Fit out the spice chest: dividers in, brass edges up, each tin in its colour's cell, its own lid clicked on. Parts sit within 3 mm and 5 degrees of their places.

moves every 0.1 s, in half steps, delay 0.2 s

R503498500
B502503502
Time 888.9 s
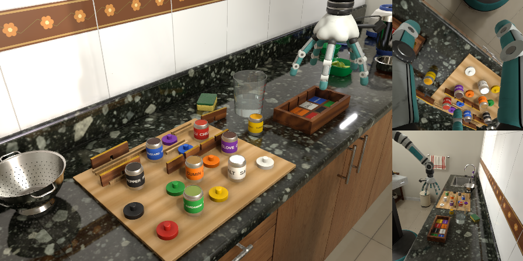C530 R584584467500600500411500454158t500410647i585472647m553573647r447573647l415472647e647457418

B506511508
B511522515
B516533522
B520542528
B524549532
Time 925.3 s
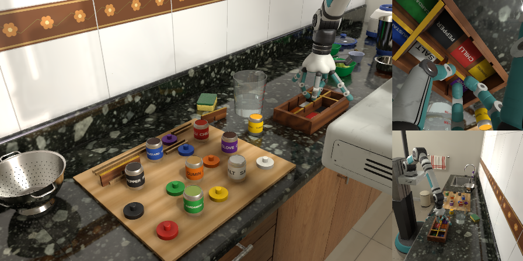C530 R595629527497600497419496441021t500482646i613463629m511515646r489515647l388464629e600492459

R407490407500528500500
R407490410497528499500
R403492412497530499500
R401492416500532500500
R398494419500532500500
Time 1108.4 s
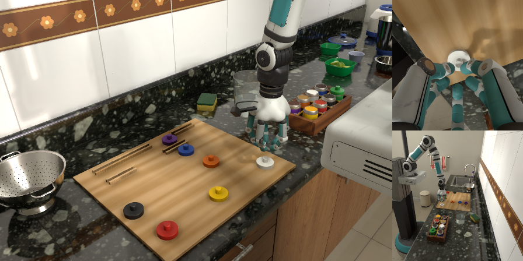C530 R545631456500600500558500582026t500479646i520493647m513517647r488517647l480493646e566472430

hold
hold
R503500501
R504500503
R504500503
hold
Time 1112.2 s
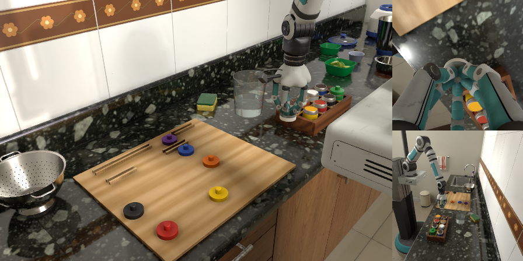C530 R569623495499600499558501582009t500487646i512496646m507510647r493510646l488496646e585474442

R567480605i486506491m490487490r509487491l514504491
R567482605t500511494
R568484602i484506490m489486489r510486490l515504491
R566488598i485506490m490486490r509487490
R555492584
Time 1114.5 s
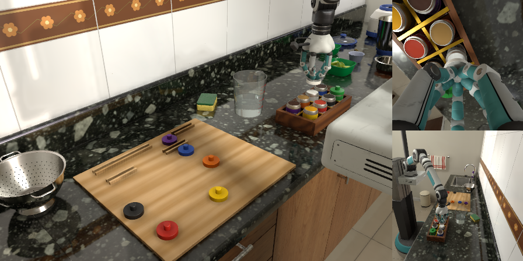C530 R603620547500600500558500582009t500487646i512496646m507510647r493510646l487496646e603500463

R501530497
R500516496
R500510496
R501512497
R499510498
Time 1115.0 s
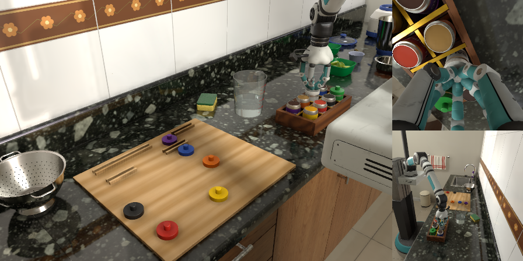C530 R603628546500600500558500582009t500487646i512496646m507510647r493510646l487496646e603504465

R501514497t500512493i483507489m488485488r511485489l516504490
R501520497t500514492i481507487m487483486r512483487l519505488
R500522496t500515491i479508485m486481484r513482485l520505486
R500526496i479507486l521507486
R500528496m487481485
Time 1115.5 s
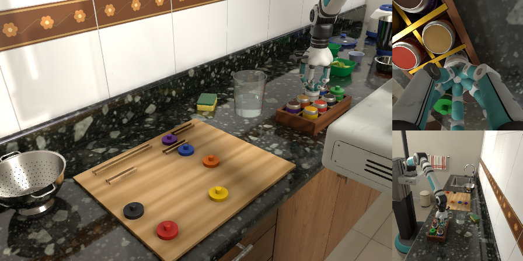C530 R603629546500600500558500582009t500487646i512496646m507510646r493510646l488496646e603505465

R500528496
R500526496
R500514496
R500502496
R502496499
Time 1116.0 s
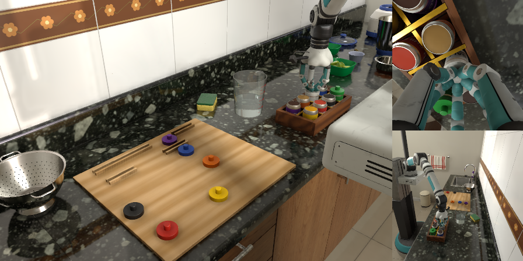C530 R603629546500600500558500582009t500487646i512496646m507510646r493510646l488496646e603505465

R501494502
hold
R501494497t500511494i485505491m490487490r509487491l514505491
hold
hold
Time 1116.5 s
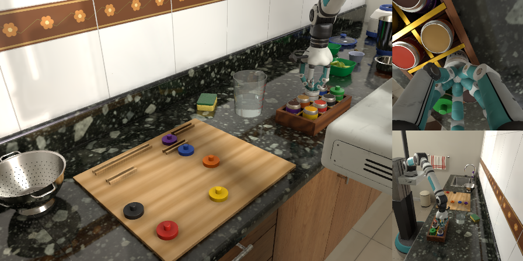C530 R603629547500600500558500582009t500487646i512496646m507510646r493510646l488496646e603505465

Ri485505490m490486490
R500498496t500509495i489504493m492489492r507490493l511503493
R500502496t500507497i491503495m494491494r505492495l509502495
R499502498t500505497i493503496m495493495r504494496l507502496
R499502498t500504498i494502497m496494496r504495497l506502497
Ri495502497m496495497r503496497l505501498
hold
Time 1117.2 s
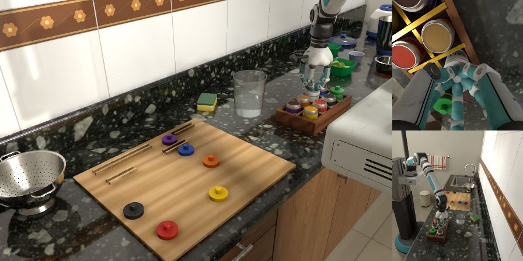C530 R603629547500600500558500582010t500486647i512496646m507510647r492511646l487496646e603505465

hold
R501504497t500502499i498501499m498497499r502497499l503501499
Rt500499500i500500501m500499500r500499500l501500500
Ri501500500m501500500r500501500l499500500
Ri501500500m501501500r500501500
R498494497t500499500r500501500
R498482497i502499500m501502500r499501500l499500500
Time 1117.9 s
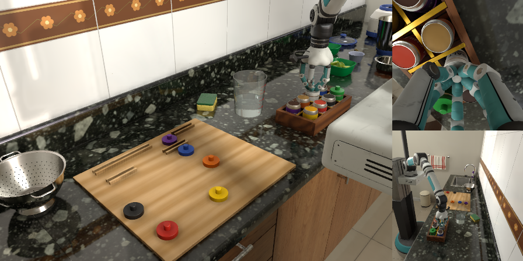C530 R603629547500600500558500582013t500485647i514495647m508511647r491512647l485495647e603505465

R493470492t500495500i505498500m503505500r497504500l495498500
R486466483t500495500i505498500m504505500r497504500
R468472467m503504500
R452480451i503499500
R435484436r499501500
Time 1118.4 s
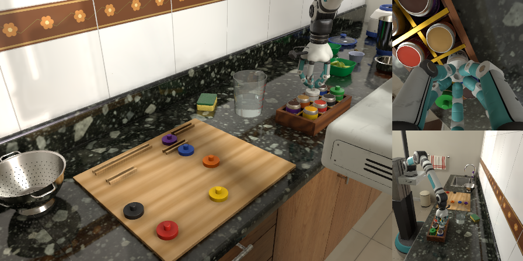C530 R601624546500600500558500582021t500481647i517494646m510515647r489515646l482494647e602501463

R422488425i501500500
R412492416
R410494412
R410496412
R410498412
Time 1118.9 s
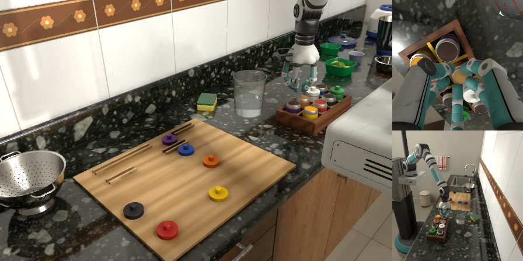C530 R582621528500600500558500582025t500479647i520493646m512517647r488517647l480493647e593487455

R410500412
R410500412
R411502414
R411502414
R410502412
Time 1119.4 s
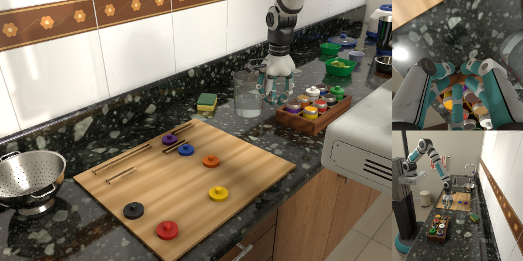C530 R557621504500600500558500581025t500479647i520493646m512517647r488517647l480493647e579478444

R410504412
R411504414
R412504416
R411506414
R411506414
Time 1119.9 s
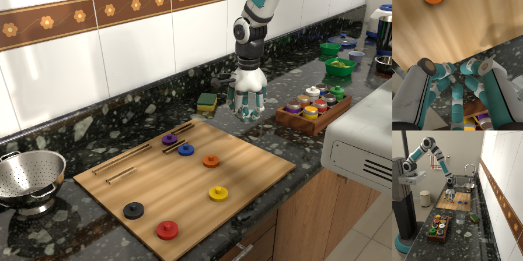C530 R532622480501600500558499582025t500479647i520493646m512517647r488517647l480493647e566475433

R412506416
R412504416
R412506416
R413508413
R414508415
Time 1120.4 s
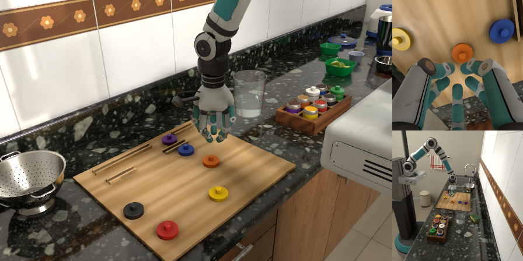C530 R506624456501600500558499582025t500479647i520493646m512517647r488517647l480493647e552476422

R412506416
R412508416
R412510416
R416510418
R420510421
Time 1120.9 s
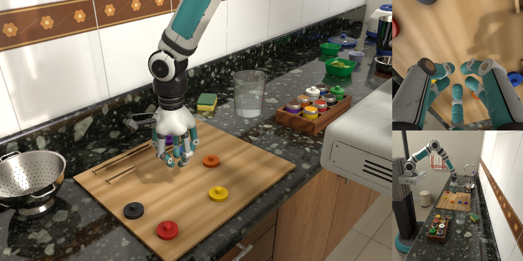C530 R479627430501600500558499582025t500479647i520493646m512517647r488517647l480493647e536484407

R433512432
R449512448
R466510468
R481508483
R495504491
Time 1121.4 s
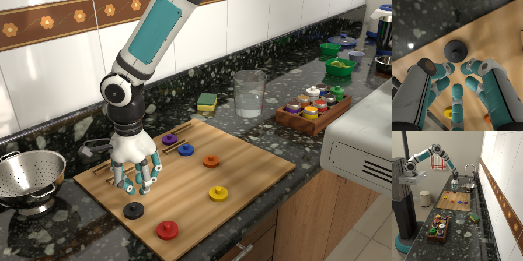C530 R460631412501600500558499582025t500479647i520493646m512517647r488517647l480493647e527493398

hold
hold
hold
hold
hold
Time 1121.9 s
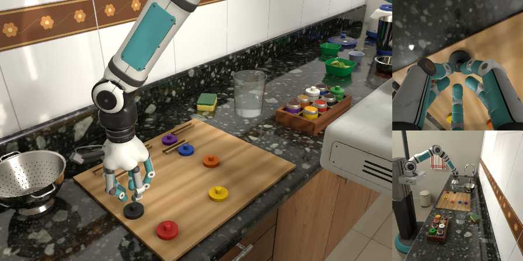C530 R458632410500600500558500582025t500479647i520493646m512517647r488517647l480493647e527494397

R504498503
R505498504
hold
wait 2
R503512501
R503528501
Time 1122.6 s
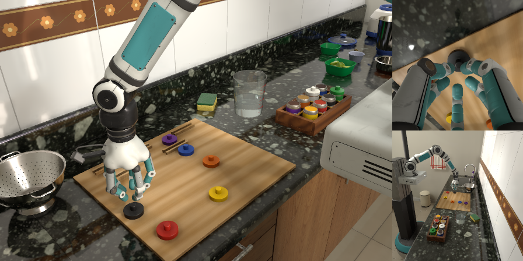C530 R458632411500600500558500582025t500479647i520493646m512517647r488517647l480493647e527494398

R501538502
R501538502
R503530501
R503516501
hold
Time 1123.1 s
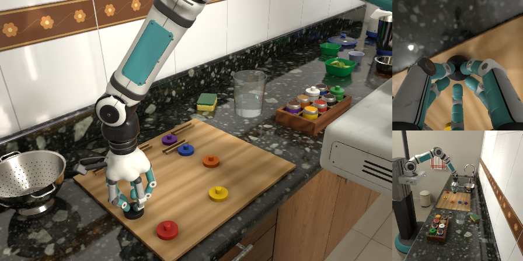C530 R458641411500600500558500582025t500479647i520493646m512517647r488517647l480493647e524500398

hold
hold
R502500499t500504500i497501500m498497500r502497500l504501500
Rt500506500i496502500m497495500r503496500l505502500
Ri495502500r503496500l505502500
Rt500506500i495502500m496495500r503496500l506502500
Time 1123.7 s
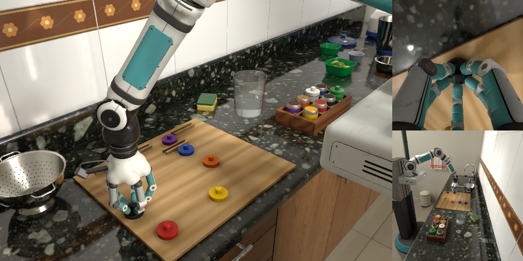C530 R458643411500600500558500582023t500481647i519494647m511516647r488516647l481494647e523502399

Rt500506500i495501500m496495500r503496500l506502500
Rt500501500i495501500m498497500r503496500
R504490500t500504498i496501498m496494497r503496498l505502497
R505480502t500510494i488504493m491488491r508490492l513504492
R508468507t500515491i482506487m487482486r511485487l519506487
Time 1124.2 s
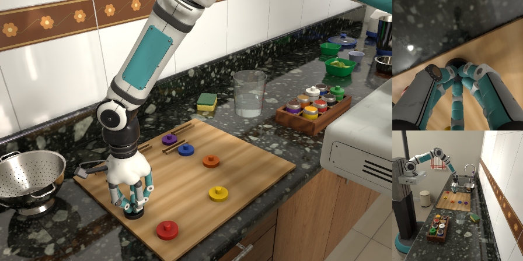C530 R458642411500600500558500582012t500486648i514495648m509512648r492511648l487496648e523501398

R518464513m488483486
R538466527t500515490i481506487m487482485r511484487l519506486
R555470542t500516490i480507486m486481484r512483486l521507485
R573472558
R588474568l521506486
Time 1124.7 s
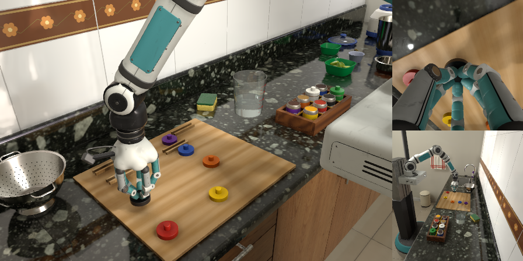C530 R464634416500600500558500582009t500488646i512496646m508511647r492510646l488496646e527495400

R595476573
R597478576
R597480576
R600480577
R600482577
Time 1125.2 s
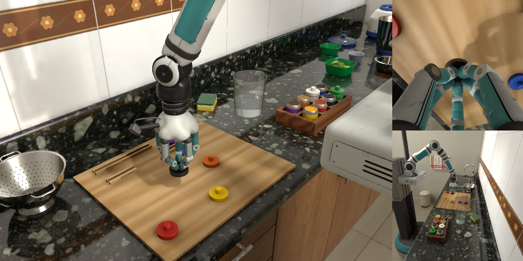C530 R488628435499600500558501582009t500488646i512496646m508511647r493510646l488496646e539482410

R600484577
R600484577
R600484577
R599486576
R598486578
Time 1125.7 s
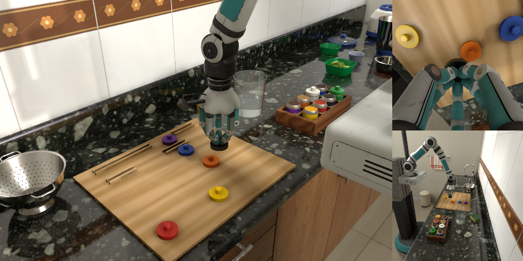C530 R518624459500600499558501582009t500488646i512496646m508511647r493510646l488496646e557473424

R600488577
R600488577
R598486578
R598486578
R598488578
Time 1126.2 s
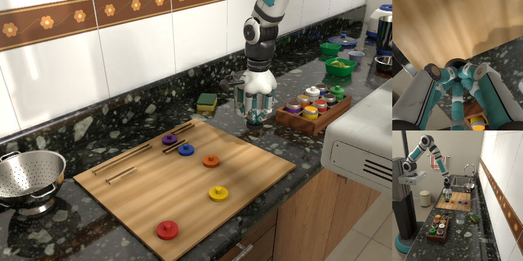C530 R545620481499600499558501582009t500488646i512496646m508511647r493510646l488496646e573471434

R600490577
R600490577i480508486m486480484
R598490578
R597490576
R597490576
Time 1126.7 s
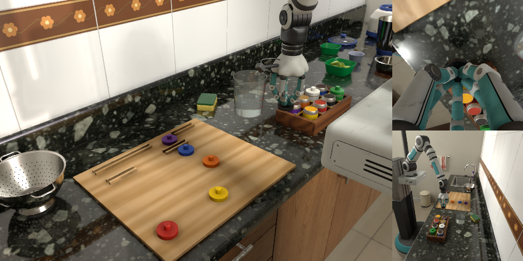C530 R569618500499600499558501582009t500488646i512496646m508511647r493510646l488496646e585473441

R599492576
R599492576
R595494573
R590496571
R577500560
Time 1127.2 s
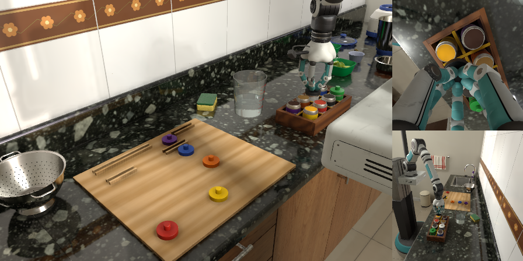C530 R597616522499600499558501582009t500488646i512496646m508511647r493510646l488496646e599480450

R562502546
R542504530
R522504515
R507502505
R502498499502500499500
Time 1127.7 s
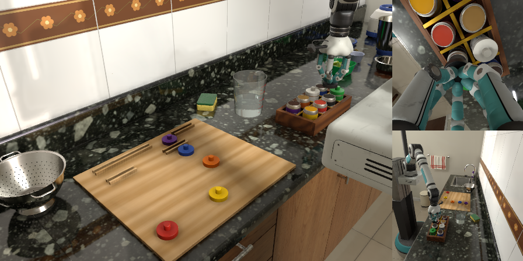C530 R614617536500600499558501582009t500488646i512496646m508511647r493510646l488496646e608490457

hold
hold
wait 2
R497498495m486480483r511483487l521505486
R496498493
hold
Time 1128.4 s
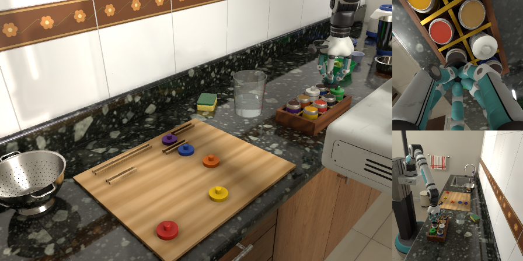C530 R614617536500600500558500582009t500488646i512496646m508511647r493510646l488496646e608490457

hold
R499498498
hold
R501504497
R502518495
R502532495
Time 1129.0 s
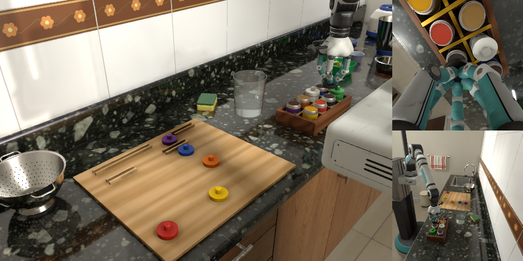C530 R614618536500600500558500582009t500488646i512496646m508511647r492510646l488496646e608490457

R501538497
R501536497
R500526496
R501516497
R501510497
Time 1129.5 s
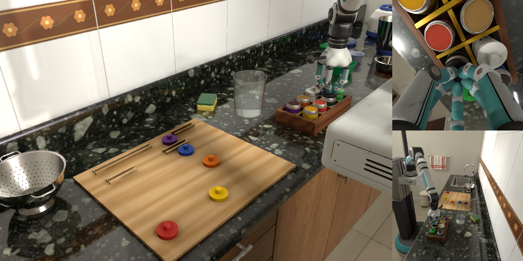C530 R614627535500600500558500582009t500488646i512496646m508511647r492510646l488496646e609495460

R501510497
R501512497
R501516497
R501520497
R500524496i480506486m486481485r513483486l521507485
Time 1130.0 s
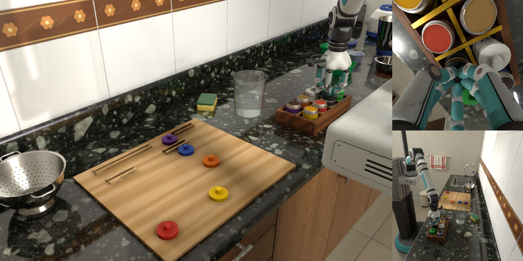C530 R614629535500600500558500582009t500488646i512496646m507510646r492510646l488496646e609497461

R500528496
R499530498
hold
R499524498
R501510497
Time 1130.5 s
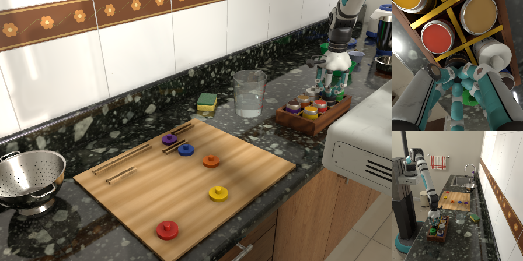C530 R614629535500600501558499581009t500488646i512496645m507510646r492510645l488496646e609497461

R501500497
R500496500
R500494500
hold
hold
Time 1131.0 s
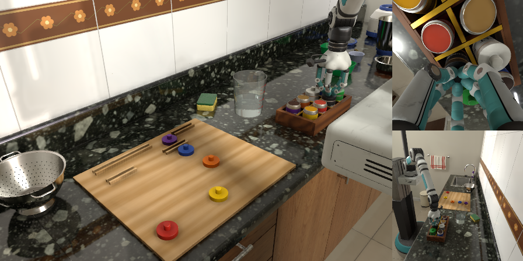C530 R614629536500600500558500581009t500488646i512496645m507510647r492510646l488496646e609497461

hold
hold
R501496497
R501494497
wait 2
R501498497
Rt500515491i481507487m487482485r511484487l520506487
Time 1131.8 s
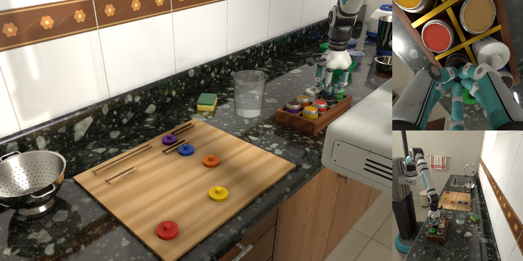C530 R614628536500600500558500582009t500488646i512496645m508510647r492510646l488496646e609496461

R501500497t500511494i486505492m490486490r508488491l515505491
R501502497t500509496i489504494m492489493r507491494l512504494
R501502497t500507496i491503495m493491494r505492495l510503495
R498502497t500506497i493503496m494492495r504494496l508502496
R498502497i494502497m495493495r504495497l507502496
Rt500505498i495502497m495494496r503495497
Rm496494496r503496497l506502496
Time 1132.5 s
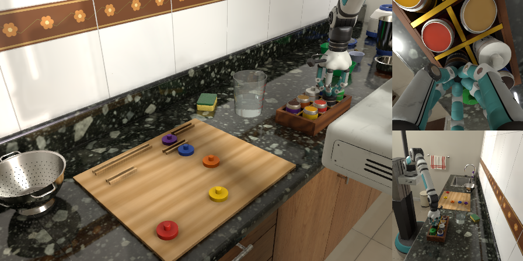C530 R615629536500600500558500582010t500487647i513496646m508511647r492511646l487496647e609497461

Rt500504498i496502498l506501497
Rm497495497r502497498l505501498
Rt500501499i498501499m499498499r501498499l502500499
R499504498t500499500i500499500m500500501r500500501l501500500
Ri501500500m500501500r500501500l499500500
Rt500499500i501500500m501501500r500501500
R500494496t500499500i501500500l499500500
R500484496t500497500i503499500m502502500r499502500l498499500
R493472492t500494500i506498500m504505500r497505500l494498500
